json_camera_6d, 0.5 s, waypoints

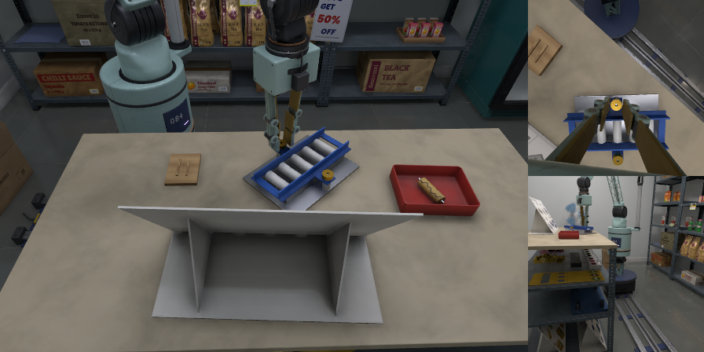R 45 -95 902, -1 70 71, 82 -40 41, 32. Base. Camera 1495, 1 -70 -71
{"arm": {"position": [0.045, -0.095, 0.902], "rotation": [-0.567, -0.588, 0.577, 0.824, -0.397, 0.405], "gripper": 0.032}, "base": [0.000, 0.000, 0.000]}

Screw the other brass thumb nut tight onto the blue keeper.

{"arm": {"position": [0.045, -0.096, 0.902], "rotation": [-0.450, -0.636, 0.626, 0.893, -0.313, 0.324], "gripper": 0.019}, "base": [0.000, 0.000, 0.000]}
